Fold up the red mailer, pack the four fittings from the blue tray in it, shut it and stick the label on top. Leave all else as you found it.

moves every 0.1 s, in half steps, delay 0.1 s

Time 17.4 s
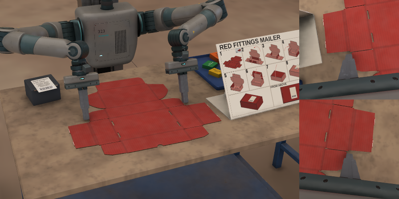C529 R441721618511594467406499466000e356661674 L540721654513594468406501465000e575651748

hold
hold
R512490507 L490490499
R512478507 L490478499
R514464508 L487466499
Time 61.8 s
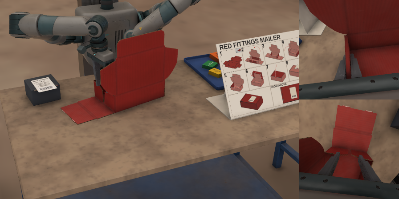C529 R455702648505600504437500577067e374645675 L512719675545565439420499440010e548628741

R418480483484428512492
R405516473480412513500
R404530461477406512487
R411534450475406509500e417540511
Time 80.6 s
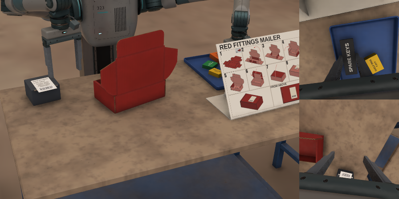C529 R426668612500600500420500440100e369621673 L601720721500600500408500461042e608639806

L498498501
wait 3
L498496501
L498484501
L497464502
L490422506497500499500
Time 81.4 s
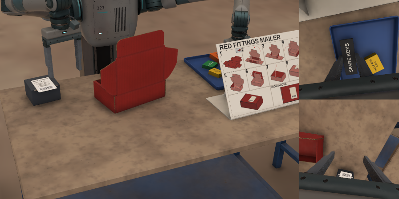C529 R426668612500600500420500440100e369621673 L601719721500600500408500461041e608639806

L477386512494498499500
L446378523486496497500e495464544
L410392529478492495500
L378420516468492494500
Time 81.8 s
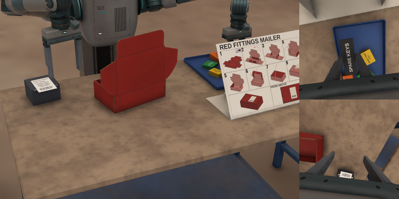C529 R426668612500600500420500440100e369621673 L598704723501600496408500460041e607634810

L359440495461492494500
L350456473461492494500e493474493
L346468456462492496500e486456459
L345476447469494496500
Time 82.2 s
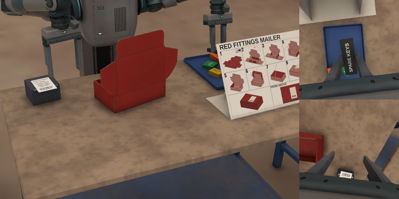C529 R426668612500600500420500440100e370621673 L577692723507597476410495456041e607631817

L345482440476496499500
L348486436484496501500
L348490433489496502500e440430351
L351494429498496504500e423428343
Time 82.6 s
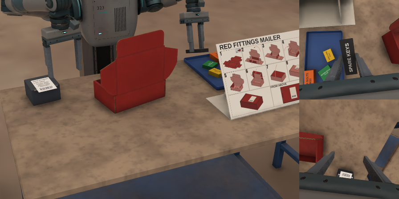C529 R426668612500600500420500440100e370621673 L552689713510592462412491453041e602621801

L351496429505496504500e411436338
L354498427512496507500e401450340
L357500425514496508500e392464346
L362502425520496509500e386478355
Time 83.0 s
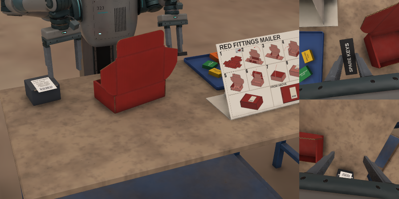C529 R426668612500600500420500440100e370621673 L527688701510593464414490451041e588609774

L363504423523496509500e383492361
L364504421524494508500e380506368
L366504417524494508500e374518374
L370504415526494507500e370530381
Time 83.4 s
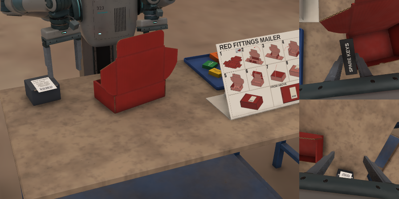C529 R426668612500600500420500440100e369620673 L504689687506597477416493447041e568606750

L375504411527496509500e365540389
L379504407521496508500
L385508402516494506500
L402526401512494504500
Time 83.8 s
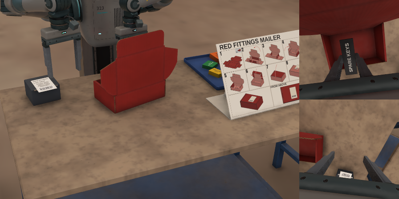C529 R426668612500600500420500440100e369621673 L482690672503600493418498443041e545611731

L423542409509494504500
L456538438
L482522469
hold
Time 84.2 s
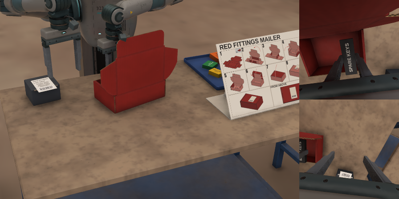C529 R425668612500600500420500440100e369620673 L466696656500600501419501441041e524622719

hold
hold
hold
hold
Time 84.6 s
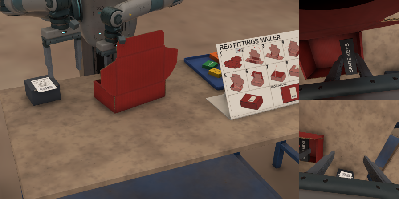C529 R426668612500600500420500440100e369620673 L466696655500600500420500441041e524623718

L502498503
L505498504
hold
hold
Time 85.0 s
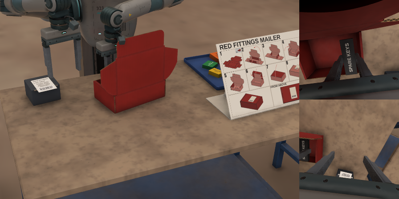C529 R426668612500600500420500440100e369620673 L466697655500600500420500441041e524623718

hold
hold
L501536502e497520492
L502574499e501542487
L502606499e501556483
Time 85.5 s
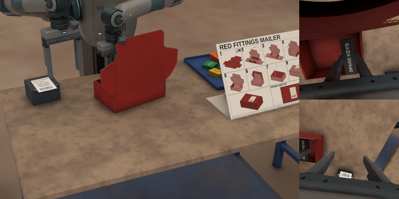C529 R426668612500600500420500440100e369620673 L467698655500600500420500441041e524623718

L502608499
L503586501498502501500
L501560502
L502530503
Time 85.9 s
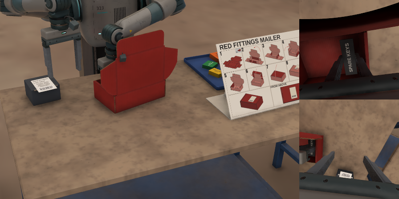C529 R426668612500600500420500440100e369620673 L467716654500600500419500441041e524632715

L500512504500500500510
L502502503500500500508
L501498502
L501498502
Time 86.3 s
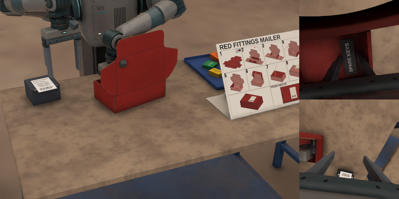C529 R426668612500600500420500440100e369620673 L467720654500600500419500441049e525635715

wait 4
L500498504
hold
L500496504
hold
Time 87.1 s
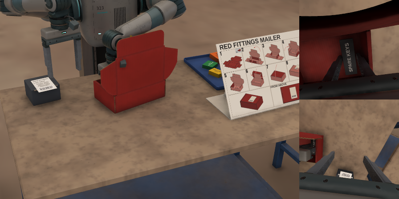C529 R426668612500600500420500440100e369620673 L467720654500600500419500441049e525635715

hold
hold
L502444506500498500500
L500392512e496442517
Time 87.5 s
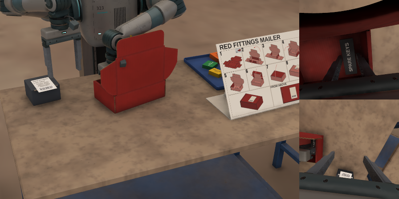C529 R426668612500600500420500440100e369620673 L467719655500600500419500441049e525635715

L502348522e501414528
L510348538500498500500
L543384567497494499500
L576430596495492496503
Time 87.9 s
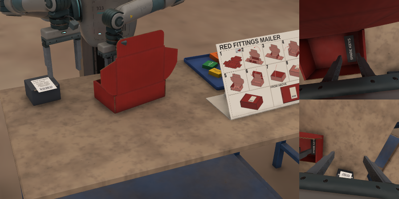C529 R425668612500600500420500440100e369620673 L468696658500600499420500440049e526622719

L605466616494488494500e626440574
L616482623494488494503e626448583
L619488623495488496500e625458589
L620494621497488495504e621468593
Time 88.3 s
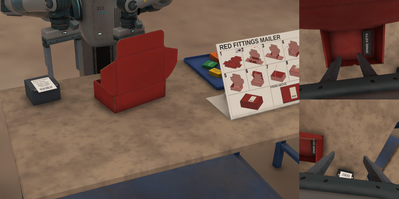C529 R426668612500600500420500440100e370621673 L484690677503600495424499435055e545610731

L623498618497488495500e616478597
L625500615497486495504e611486603
L629504612496486493500e610496610
L632506610496486493503e606504615
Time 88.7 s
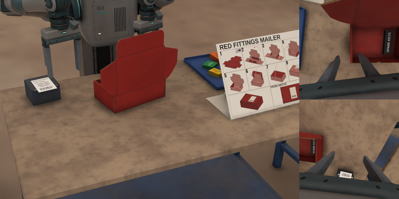C529 R426668612500600500420500440100e369621673 L505689696506599492429499430063e565605748

L634510606496488493500e602514620
L638512604497488492504e600522626
L638516602497488492500e596534631
L641518598497488492503e590546637
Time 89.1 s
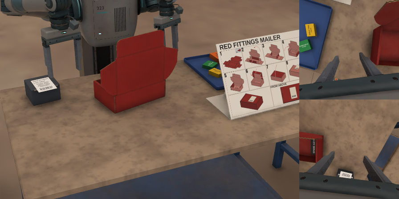C529 R426668612500600500420500440100e369621673 L527691713511599489434499425070e583606770

L641522595496488493500e584558643
L644526591496486493504e575568647
L644528588497486492500e569580648
L644534584497486492507e555588645
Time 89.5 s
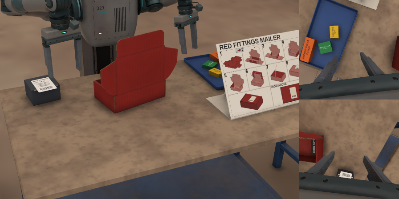C529 R426668612500600500420500440100e370621673 L551694729515598487440499420077e598615795

L633550574497488492500e543592631
L614564563497490492500
L575554543
L538532523
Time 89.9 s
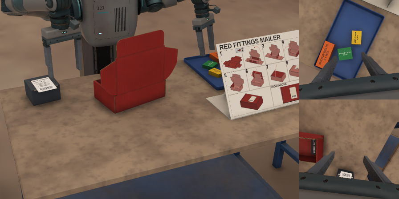C529 R426668612500600500420500440100e370621673 L572703741519597486445499416084e606630819

hold
hold
hold
hold
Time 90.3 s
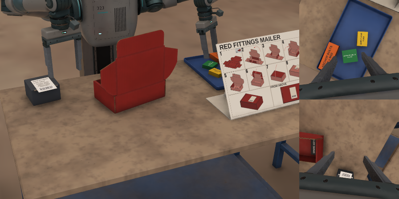C529 R426668612500600500420500440100e370621673 L575705742520597486445500416084e608635823

hold
L498498501
L497498499
hold
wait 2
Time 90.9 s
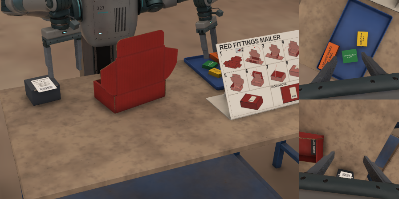C529 R426668612500600500420500440100e370621673 L575705742520597487445500416084e607634823

L497530502
L495562503
L495580503e509544480
L497572502
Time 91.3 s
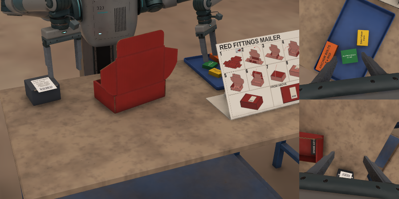C529 R426668612500600500420500440100e370621673 L575711742520597487446500416084e608636822

L498544501
L498520501500500500494
hold
hold
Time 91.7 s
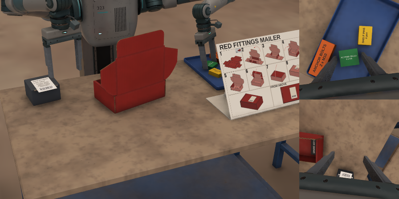C529 R426668612500600500420500440100e370621673 L575719742520597487446500416078e609641820

L498498501500500500494
hold
L499498503500500500494
hold
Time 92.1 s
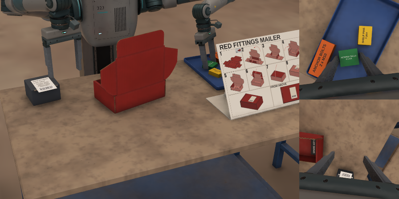C529 R426668612500600500420500440100e370621673 L575719742520597487446500416066e609641820

L499498503500500500494
L498498501
L498498501500500500495
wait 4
L498496501
L498484501
L497466499
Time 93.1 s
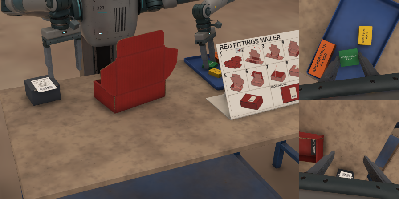C529 R426668612500600500420500440100e370621673 L575719742520597487446500416062e609641820

L487426491
L474394478499502498500
L443392451499508498500e480420427
L413416423500510500500e469408385
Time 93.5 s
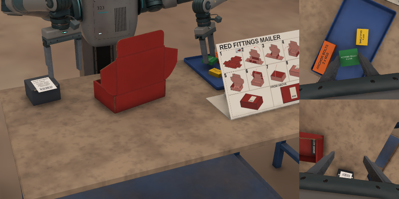C529 R426668612500600500420500440100e370621673 L573710741520597487445500416062e608637819

L393442402500514500500e456406353
L383456394500514500500e445418343
L380462394498514501500e438432347
L378466395498514501500e429442351
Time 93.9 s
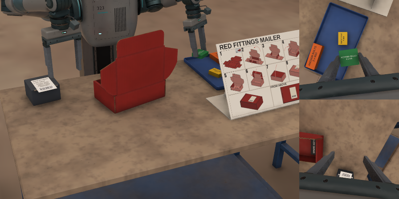C529 R426668612500600500420500440100e370621673 L558697726520597486440501420062e602622798

L380470394498514501500e420452356
L380474394498514501500e415460362
L381478391498514501500e409470368
L381482391498514501500e406478375
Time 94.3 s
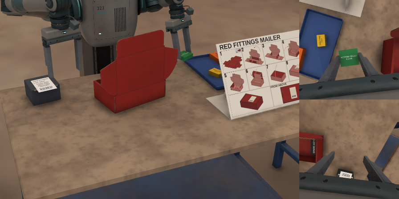C529 R426668612500600500420500440100e370621673 L538692708519597485434501425062e589612773

L381486391498514501500e400488381
L380488394498514501500e397496388
L380492394498514501500e393504392
L382494393498514501500e389512397
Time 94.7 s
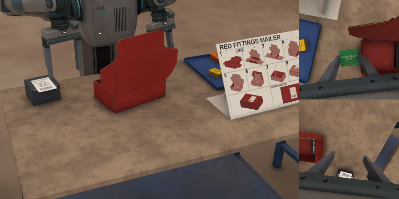C529 R426668612500600500420500440100e369621673 L517690689517597484428501431062e572608752

L382498393498514501500e387520404
L386506392497514499500e385528409
L398526396496512500500e393540419
L419544407496512500500e410548429
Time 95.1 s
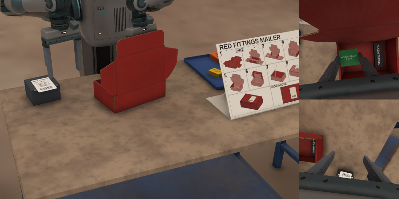C529 R426668612500600500420500440100e369621673 L497690671515597483423501437062e552610735

L453540437e444544453
L481522467e475528476
Le495512492
hold
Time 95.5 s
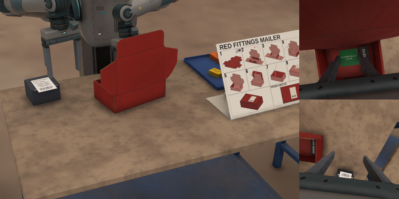C529 R425668612500600500420500440100e369621673 L485696658515597481419500441062e540617726

hold
R499498503
hold
L504498502
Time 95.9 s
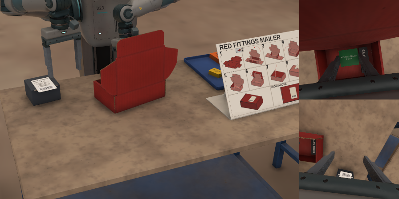C529 R426668612500600500420500440100e369620673 L486696657514597480419500441062e540617726

hold
hold
hold
hold
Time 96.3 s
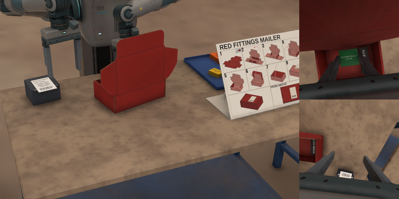C529 R426668612500600500420500440100e369620673 L486696657514597480419500441062e540617726

L502536503
L505574504
L505606504
L504608502e501564476
L502588503e497550481
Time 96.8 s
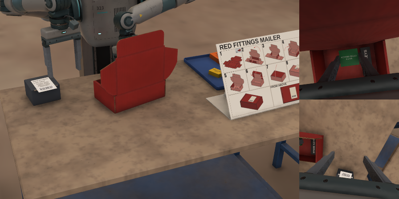C529 R426668612500600500420500440100e369620673 L487706657514597480419500441062e541622724

L500562504500500500500e496536486
L500530504
L502512503500500500510
L501502502500500500507
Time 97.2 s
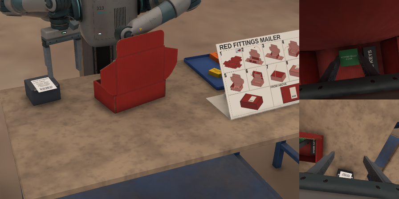C529 R426668612500600500420500440100e369620673 L487719658514597481419500441062e541629721

L501498502
hold
hold
hold
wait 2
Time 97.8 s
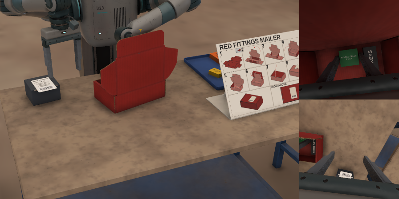C529 R426668612500600500420500440100e369620673 L487719657514597481419500441069e541629721

L500498504
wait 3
L499442506
L498388511e502442522
L501344521e506416536
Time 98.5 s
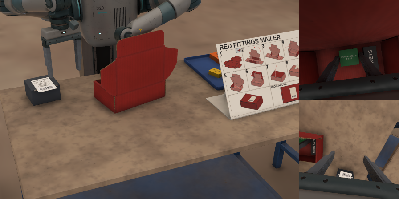C529 R426668612500600500420500440100e369620673 L486718658515597481419500441069e541628722

L513350539501500502500e519418545
L547398567504498502500
L585452593506496506500
L616492611509494506500
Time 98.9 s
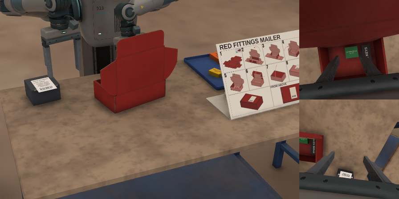C529 R425668612500600500420500440100e369621673 L488694663514597481419500441069e545614729

L628508615510494508500e634504588
L632512615509492506500e630510595
L632514610509492506500e625516603
L636512605510492505500e619526609
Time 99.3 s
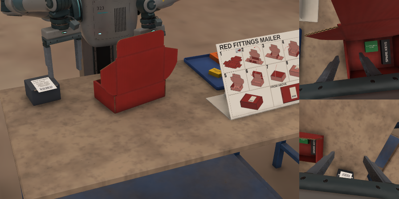C529 R426668612500600500420500440100e370620673 L509693681510598485421499438069e567613744

L640514600512494507497e612532616
L646514594512494507500
L647514589509494506500
L649512585509494506500
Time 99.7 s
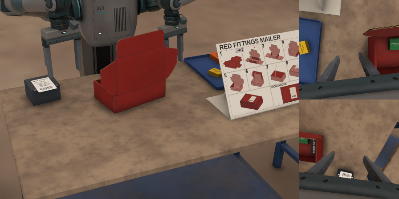C529 R426668612500600500420500440100e369621673 L532696698507599491424499435066e587617764

L650512580509494506500e572548625
L653512573509492506500e559546619
L652514567509492506500e547546607
L640530560508494505500e538552590
